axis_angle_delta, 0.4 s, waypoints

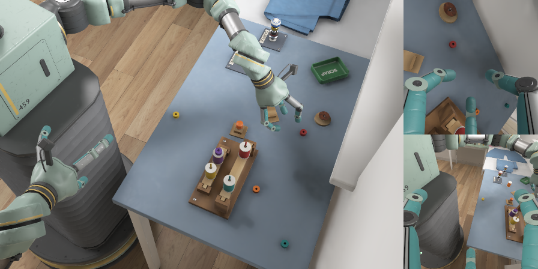R 355 -88 346, -32 84 -45, 91 14 -39, 142, tips 0 -82 147, 71 41 147, -71 41 147. L 652 385 141, 53 9 -84, 83 14 54, 54, tips 0 35 146, 31 -18 146, -30 -17 146. Camera 844 -334 1184, -29 44 -85, 83 56 0

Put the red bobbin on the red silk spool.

right position: 0.0 0.0 0.0; rotation: 0.62 -0.72 0.32 0.1
left position: 4.7 7.2 -7.6; rotation: 0.06 -0.19 0.98 9.1; thumb: 0.0 0.0 0.0; index: 0.1 -0.1 0.0; middle: 0.1 0.0 0.0
